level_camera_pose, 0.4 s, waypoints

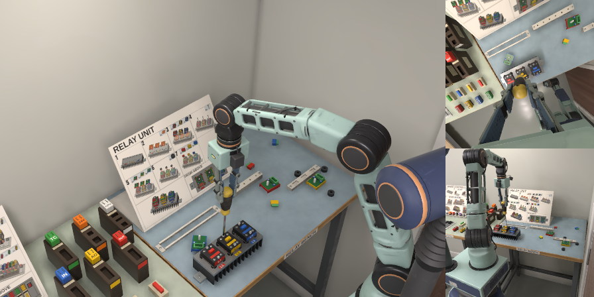R 50 1112 1100, 0 100 -2, 83 1 56, 31. Base. Camera 1382, 2 65 76, 100 -4 0
R513778525500600498583501556031 B500500500

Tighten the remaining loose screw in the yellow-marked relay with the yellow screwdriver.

R517775521500600498572501570022
